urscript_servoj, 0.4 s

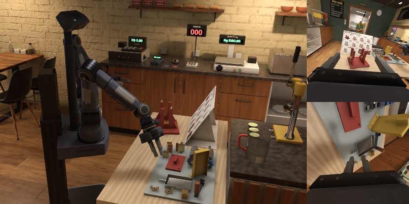R joints 91 8 56 114 108 -33 -37, 356 -550 135, 27 -48 -83, 68 -51 52, 24. L joints 47 -17 -2 150 84 73 38, 326 203 266, 82 -57 -7, -57 -82 11, 110. Torso joints 482. Base. Camera -21 -1740 886, 26 90 -36, 96 -27 3
servoj([1.5868, 0.1462, 0.9858, 1.9964, 1.8926, -0.5826, -0.6409]) # right
rq_move(199) # right
servoj([0.8189, -0.2926, -0.0418, 2.6210, 1.4655, 1.2747, 0.6665]) # left
rq_move(0) # left
set_torso([0.482])
set_base([0.000, 0.000, 0.0000])

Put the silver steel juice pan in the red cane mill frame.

servoj([1.4660, 0.4738, 0.9945, 1.6418, 2.0761, -0.9776, -1.0727]) # right
servoj([0.8186, -0.2934, -0.0410, 2.6215, 1.4669, 1.2734, 0.6667]) # left
set_base([0.000, 0.000, 0.0006])
